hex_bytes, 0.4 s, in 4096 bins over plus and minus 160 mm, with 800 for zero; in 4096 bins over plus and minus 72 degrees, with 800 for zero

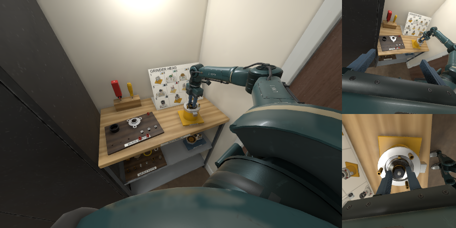R 137 441 598, 0 100 0, 46 0 -89, 34. L -308 -14 12, 12 60 79, 98 -21 0, 110. Base. Head -38 42. Camera 574, 0 67 74, 100 0 0

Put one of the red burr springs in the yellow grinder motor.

71F80A6E480D87C6A9BA4800800800800800800000800800800800800
